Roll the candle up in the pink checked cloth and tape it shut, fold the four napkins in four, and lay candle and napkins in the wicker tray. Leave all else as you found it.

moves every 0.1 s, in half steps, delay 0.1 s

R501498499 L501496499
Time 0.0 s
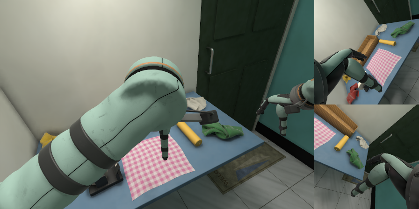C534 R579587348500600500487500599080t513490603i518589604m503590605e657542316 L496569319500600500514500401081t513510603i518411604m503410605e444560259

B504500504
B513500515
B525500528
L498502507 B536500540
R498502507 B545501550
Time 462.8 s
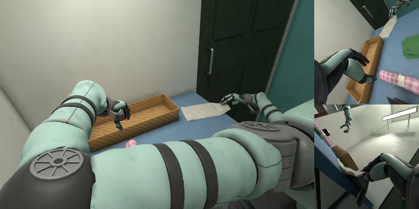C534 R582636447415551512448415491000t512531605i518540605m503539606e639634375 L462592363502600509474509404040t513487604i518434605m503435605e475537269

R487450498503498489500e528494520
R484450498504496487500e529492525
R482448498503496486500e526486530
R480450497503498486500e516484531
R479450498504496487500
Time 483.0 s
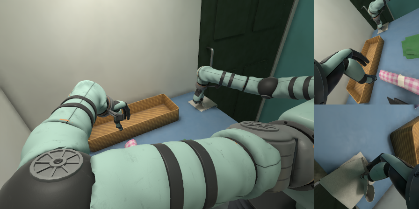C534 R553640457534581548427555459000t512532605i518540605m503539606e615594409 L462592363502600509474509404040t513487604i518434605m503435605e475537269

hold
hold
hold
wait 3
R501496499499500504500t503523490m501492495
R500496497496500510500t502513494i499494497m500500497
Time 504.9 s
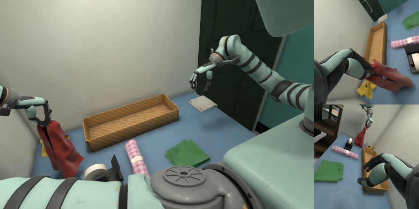C534 R538586404487596474401486500030t513518604i518560605m503560605e621592396 L402579354500600500461500408000t513472604i518461604m504459604e430549274

hold
hold
hold
hold
hold
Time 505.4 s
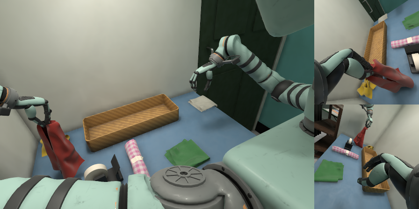C534 R538586404487596474401486500030t513518604i518560605m503560605e621592396 L402579354500600500461500408000t513472604i518461604m504459604e430549274

hold
hold
hold
hold
hold
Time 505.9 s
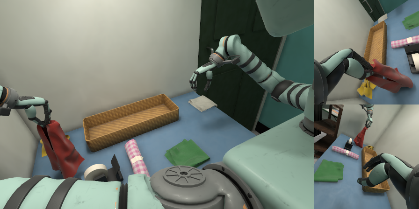C534 R538586404487596474401486500030t513518604i518560605m503560605e621592396 L402579354500600500461500408000t513472604i518461604m504459604e430549274

hold
hold
hold
hold
hold
hold
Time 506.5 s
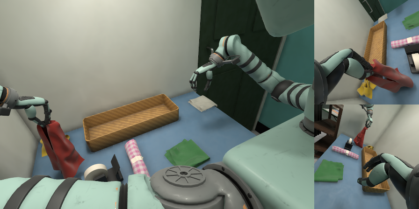C534 R538586404487596474401486500030t513518604i518560605m503560605e621592396 L402579354500600500461500408000t513472604i518461604m504459604e430549274

hold
hold
L504484499
R504498501497502500500 L507470499
R506498503497504500500 L511458500
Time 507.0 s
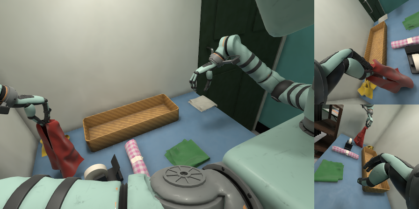C534 R538586404487596474401486500030t513518604i518560605m503560605e621592396 L402577354500600500461500408000t513472604i518461604m504459604e430549274

R507498504497506500500 L514448503
R507498507496506499500 L518444505
R507498507494504500500 L520444506
R506498506496504501500 L521446507
R506500506497506500500 L524446507
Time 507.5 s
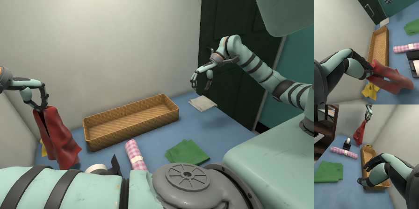C534 R539587406486594470401487505030t513518604i518560605m503560605e622591396 L406563355500600500461500408000t513472604i518461604m504459604e431546277

R506500506496506499500 L527448508
R506498506494506500500 L528450509
R507498504496506501500 L532452513
R508498506496506501500 L536450518
R507498507494506500500 L541450519
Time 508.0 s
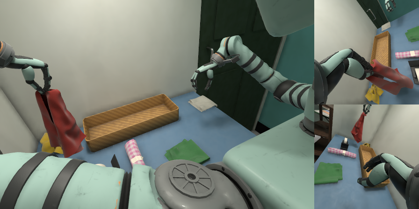C534 R540587408484593467401487511030t513518604i518560605m503560605e623592396 L413550358500600500461500408000t513472604i518461604m504459604e432541281

R506500506494504500500 L544454519
R506500506497504500500 L545460521
R506498506497506500500 L546468522
R506498506494506500500 L546478522
R507498504494506500500 L546486522e505490517
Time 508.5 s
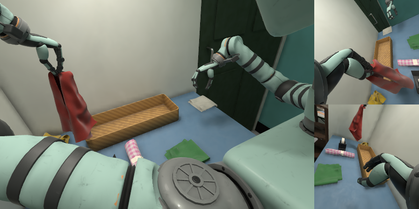C534 R541587410483591463402488517030t513518604i518560605m503560605e625592395 L425540365500600500461500408000t513472604i518461604m504459604e434537288

R507498504496506501500 L546492522e505492511
R506498506496506501500 L548494521
R506500506496506501500 L549496522
R506498506496506501500 L551498523
R506498506496506499500 L553498523
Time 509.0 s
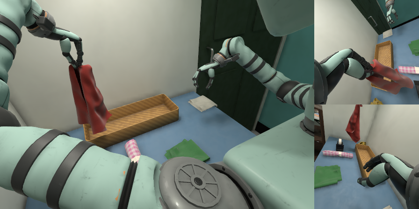C534 R542588412480589460403488523030t513518604i518560605m503560605e626592395 L438539372500600499461499408000t513472604i518461604m504459604e435535291

R504500504496504499500 L553496523
R504500504496504501500 L555496525
R506498506496506501500 L555498525
R507498504496506501500 L553498523
R506498503496506501500 L552496522
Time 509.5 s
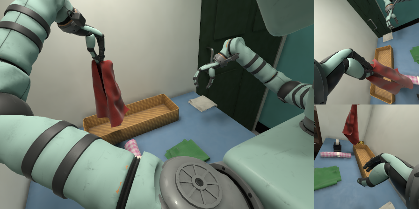C534 R543588414478588457405490528030t513518604i518560605m503560605e627592395 L452539379500600499461499408000t513472604i518461604m504459604e437534297

R504498504496506501500 L553496521
R506498506496506501500 L553498521
R506498506496506501500 L551502521
R504498504496506501500 L548506521
R504500504496506501500 L549510519
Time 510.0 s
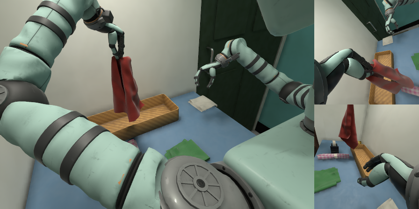C534 R544588416474585455407490534030t513518604i518560605m503560605e628593394 L467539386500600499461499408000t513472604i518461604m504459604e439533304

R506500506496504501500 L549514519
R506498506496504501500 L549518519
R504498504494506500500 L549520519
R504498504496506501500 L546520519
R506498503496506501500 L544520516
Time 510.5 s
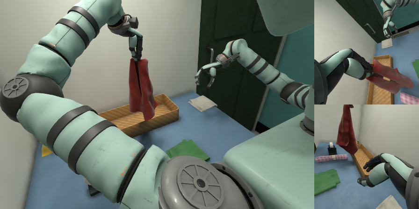C534 R545589417471583452409491540030t513518604i518560605m503560605e629593394 L480545392500600499461499408000t513472604i518461604m504459604e442534311

R504498501 L534516512
R501498501499502501500 L524512507
L513506502
R500496497
hold
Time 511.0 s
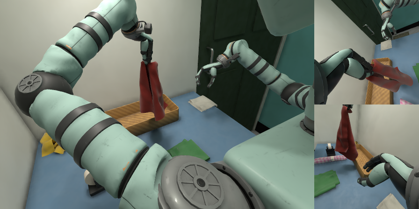C534 R545589418469581451410491542030t513518604i518560605m503560605e630594393 L487549395500600499461499408000t513472604i518461604m504459604e445535316

L500496497
hold
hold
hold
R499496496 L497498497
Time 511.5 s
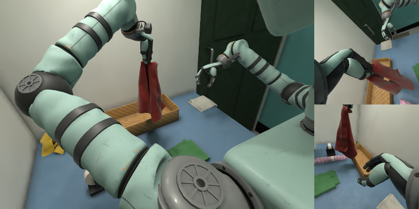C534 R545589418469581451410491542030t513518604i518560605m503560605e630594393 L487549395500600500461500408000t513472604i518461604m504459604e445535316

hold
hold
hold
hold
hold
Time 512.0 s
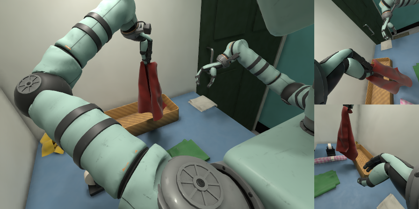C534 R545589418469581451410491542030t513518604i518560605m503560605e630594393 L486549395500600500461500408000t513472604i518461604m504459604e444535315

R500498497
hold
hold
B497496500
B491487500
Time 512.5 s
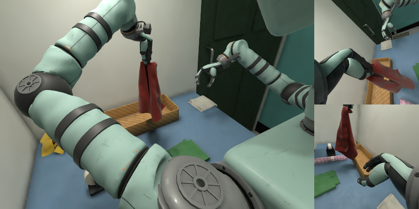C534 R545589418469581451410491542030t513518604i518560605m503560605e630594393 L486549395500600500461500408000t513472604i518461604m504459604e444535315

B483475500
B475465500
B471458499
B469455499
B470457499
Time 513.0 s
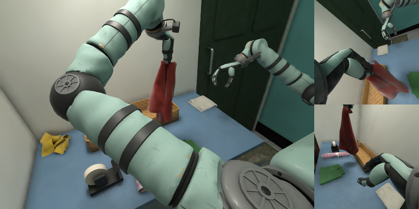C534 R567589414469582451410491542030t513518604i518560605m503560605e649594390 L508548391500600500461500408000t513472604i518461604m504459604e463535312

L493502501500500500500 B475464500
L489502500 B482473500
B490485499
hold
hold
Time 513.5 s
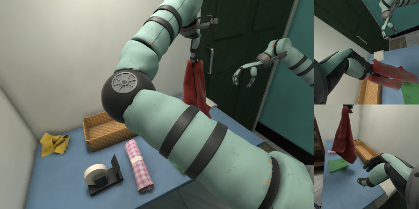C534 R585589412468581451410491542030t513518604i518560605m503560605e669594387 L527549389499600500460499408000t513472604i518461604m504459604e483535309

L496498496
hold
hold
hold
hold
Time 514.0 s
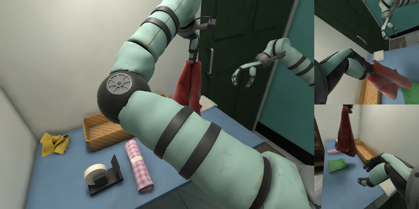C534 R584589412469581451410491542030t513518604i518560605m503560605e669594386 L526549389500600500460500408000t513472604i518461604m504459604e483535309

hold
hold
hold
hold
hold
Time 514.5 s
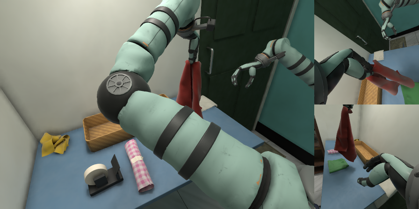C534 R584589412469581451410491542030t513518604i518560605m503560605e669594386 L526549389500600500460500408000t513472604i518461604m504459604e483535309

hold
hold
hold
hold
hold
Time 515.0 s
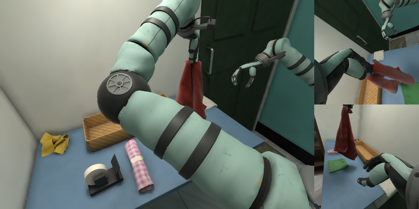C534 R584589412469581451410491542030t513518604i518560605m503560605e669594386 L526549389500600500460500408000t513472604i518461604m504459604e483535309

hold
hold
hold
hold
hold
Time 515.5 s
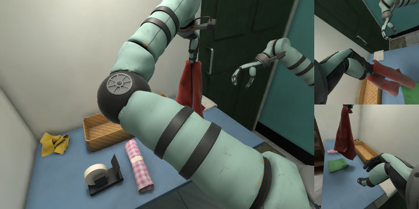C534 R584589412469581451410491542030t513518604i518560605m503560605e669594386 L526549389500600500460500408000t513472604i518461604m504459604e483535309

hold
hold
hold
hold
hold
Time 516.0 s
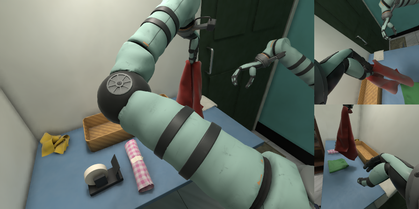C534 R584589412469581451410491542030t513518604i518560605m503560605e669594386 L526549389500600500460500408000t513472604i518461604m504459604e483535309

hold
hold
hold
hold
hold
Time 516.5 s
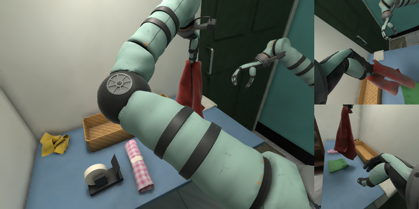C534 R584589412469581451410491542030t513518604i518560605m503560605e669594386 L526549389500600500460500408000t513472604i518461604m504459604e483535309

hold
hold
hold
hold
hold
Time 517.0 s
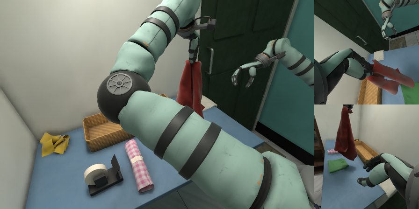C534 R584589412469581451410491542030t513518604i518560605m503560605e669594386 L526549389500600500460500408000t513472604i518461604m504459604e483535309

hold
hold
hold
hold
hold
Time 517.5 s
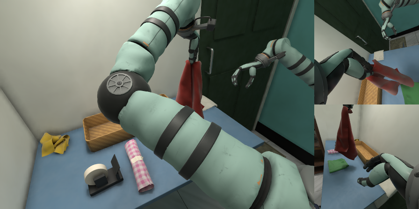C534 R584589412469581451410491542030t513518604i518560605m503560605e669594386 L526549389500600500460500408000t513472604i518461604m504459604e483535309

hold
hold
hold
hold
hold
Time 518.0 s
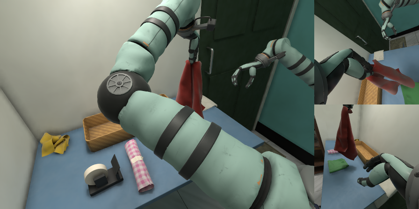C534 R584589412469581451410491542030t513518604i518560605m503560605e669594386 L526549389500600500460500408000t513472604i518461604m504459604e483535309

hold
hold
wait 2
R493496498499500499500
R482494498496500499500
R470492498493500498500
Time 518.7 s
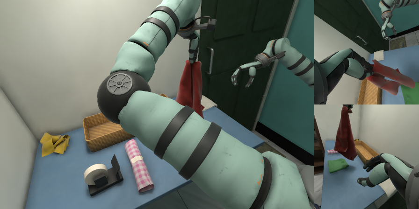C534 R584589412469581451410492542030t513518604i518560605m503560605e669594387 L526549389500600500460500408000t513472604i518461604m504459604e483535309

R463492499492500497500
R458490499492500497500
R456490498492500497500
R458494496492502497500
R459494495490502498500
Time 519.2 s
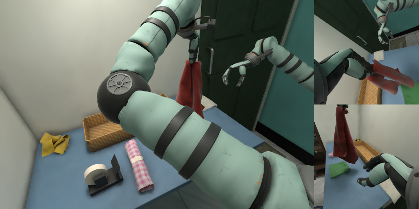C534 R573588412472578444409498542030t513518604i518560605m503560605e659590390 L526549389500600500460500408000t513472604i518461604m504459604e483535309

R459494492489500497500
R461494491490502496500
R461494491492502497500
R461496488492502497500
R463498485490502496500
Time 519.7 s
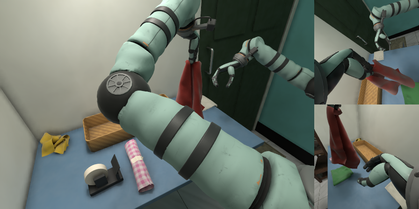C534 R561587410474573436410505543030t513518604i518560605m503560605e649587392 L526549389500600500460500408000t513472604i518461604m504459604e483535309

R462498484490502496500
R464498482490502496500
R462498481489502494500
R461500480489504494500
R461502477489504494500
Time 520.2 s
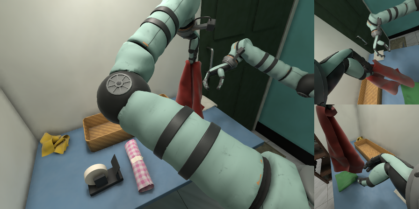C534 R551587406477567429411515543030t513518604i518560605m503560605e640584392 L526549389500600500460500408000t513472604i518461604m504459604e483535309

R464502477489504494500
R465502478490504496500
R469504480492502497500e465504490
R473506478496502499500
R482510476
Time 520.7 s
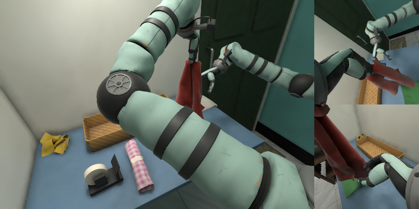C534 R540588400478560423413524544030t513518604i518560605m503560605e631583390 L525549389500600500460500408000t513472604i518461604m504459604e483535309

R491514473
R498516475500500500500
R500512480
R500504489
hold
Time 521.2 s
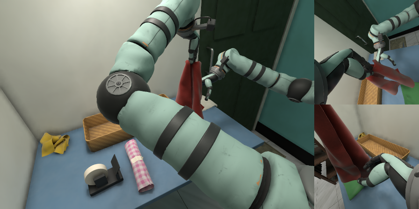C534 R537592394477560423414524544030t513518604i518560605m503560605e630587389 L525549389500600500460500408000t513472604i518461604m504459604e483535309

hold
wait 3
R504496499
hold
R504498499
hold
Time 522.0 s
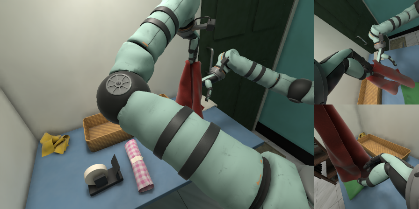C534 R537593394478560423414524544030t513518604i518560605m503560605e630588389 L525549389500600500460500408000t513472604i518461604m504459604e483535309

hold
R500498494
R500500492
R499504487
R499506484
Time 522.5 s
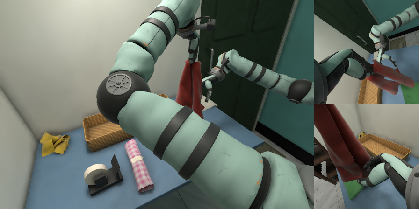C534 R537594393477560423414524544030t513518604i518560605m503560605e630588388 L525549389500600500460500408000t513472604i518461604m504459604e483535309

R497506483
R496508482
R497508483
R499506484
R499504487
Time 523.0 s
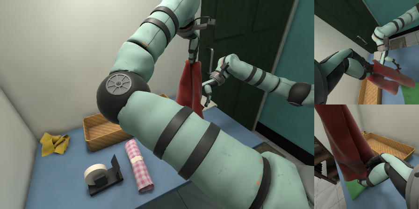C534 R535596389478560423414524544030t513518604i518560605m503560605e631591387 L525549389500600500460500408000t513472604i518461604m504459604e483535309

R499502490
R500500494
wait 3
Rt500502500i500498500m500498500
Rt500505500i500496500m500496500
Rm500496500
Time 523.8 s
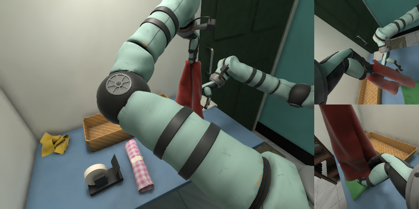C534 R535597387478560423414524544028t513519604i518559605m503560605e631592387 L525549389500600500460500408000t513472604i518461604m504459604e483535309

Rt500504500i500496500m500496500
Rt500504500i500496500m500495500
Ri500496500
Rt500504500i500496500m500495500
Rt500504500i500496500m500495500
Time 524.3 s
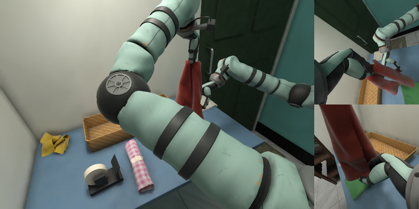C534 R535597387478560423414524544015t513525604i518553605m503553605e631592387 L525549389500600500460500408000t513472604i518461604m504459604e483535309

Rt500504500i500496500m500495500
Rt500504500i500496500m500495500
Rt500504500i500496500m500495500
Rt499504500i500495500m500495500
Rt499504500i500495500m500495500
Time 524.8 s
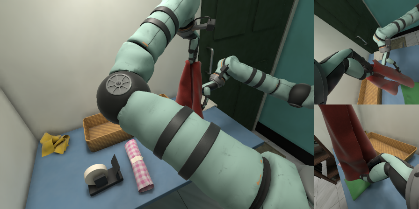C534 R535597387478560423414524544003t513530604i518547605m503546605e631592387 L525549389500600500460500408000t513472604i518461604m504459604e483535309

Rt500504500i500495500
Rt500505500i500495499m500495500
Rt500506500i500494499m500495500
Rm501497499
Rt501512496i499492497m501494497
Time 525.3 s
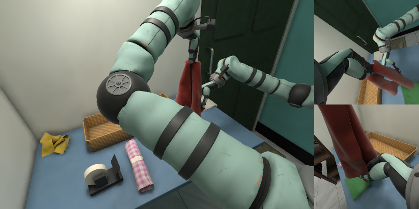C534 R535597387478560423414524544000t513531606i518544606m503542607e631592387 L525549389500600500460500408000t513472604i518461604m504459604e483535309

Rt502521492i498487495m501491495
Rt502526488i498483492m501489494
Rt502524489
hold
hold
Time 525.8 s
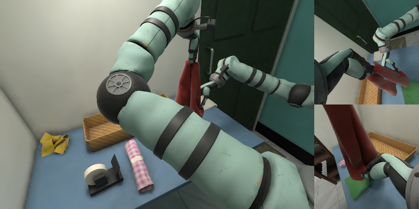C534 R535597387478560423414524544000t512536605i517543606m503538605e631592387 L525549389500600500460500408000t513472604i518461604m504459604e483535309

hold
L503496497
hold
hold
hold
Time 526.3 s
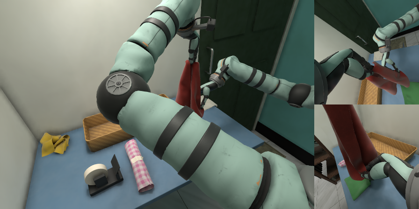C534 R535597387478560423414524544000t512536605i517543606m503538605e631592387 L526549389500600500460500408000t513472604i518461604m504459604e483535309

hold
hold
hold
hold
hold
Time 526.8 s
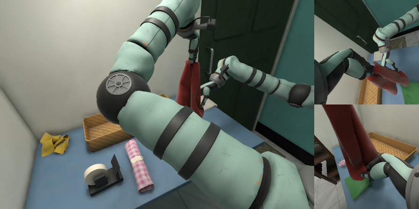C534 R535597387478560423414524544000t512536605i517543606m503538605e631592387 L525549389500600500460500408000t513472604i518461604m504459604e483535309

hold
hold
hold
hold
hold
hold
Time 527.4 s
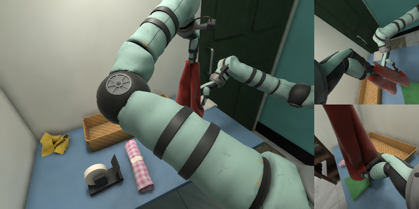C534 R535597387478560423414524544000t512536605i517543606m503538605e631592387 L525549389500600500460500408000t513472604i518461604m504459604e483535309

hold
hold
hold
hold
R510496499503500500500
R520494500504500499500 L504498499
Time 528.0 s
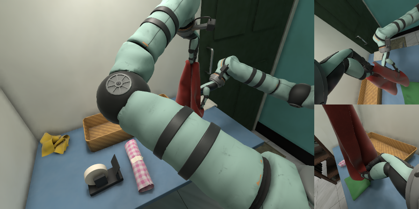C534 R535597387478560423414524544000t512536605i517543606m503538605e631592387 L525549389500600500460500408000t513472604i518461604m504459604e483535309

R530490502507500499500 L508498500500498500500
R535490502508498500500 L511496500500496500500
R540488503510498499500 L511496500
R541486505511498497500 L510498499500496500500
R541486505511498497500 L510500499
